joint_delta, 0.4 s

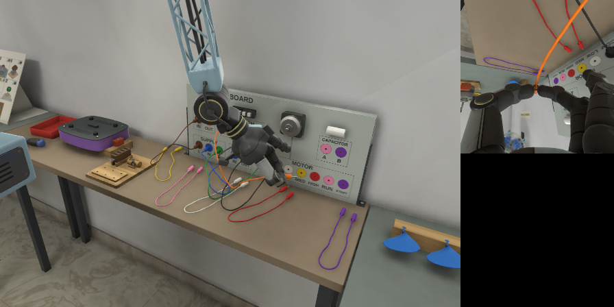R joints 33 47 -1 119 40 -30 -92, 595 -470 152, 30 -60 -74, 94 32 12, 5, tips 0 -17 158, 30 95 176, 0 11 161, -30 105 173. Torso joints 645. Camera -171 -590 601, 84 29 -45, 34 -94 2

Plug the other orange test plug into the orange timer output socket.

R556428569575317503501495t500520487i500500500m500470477r500502498
